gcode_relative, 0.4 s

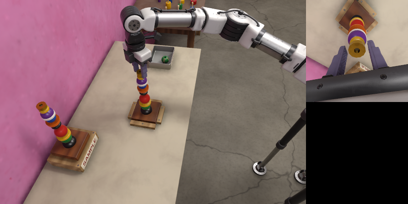R 880 -31 1025, 0 0 -100, -79 62 0, 41. Base. Camera 665 562 1612, 18 -60 -78, -98 -20 -7

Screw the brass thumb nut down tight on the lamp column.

G91 G1 X-0.1 Y0.0 Z-0.5 A0.1 B0.0 C47.2 S41.4
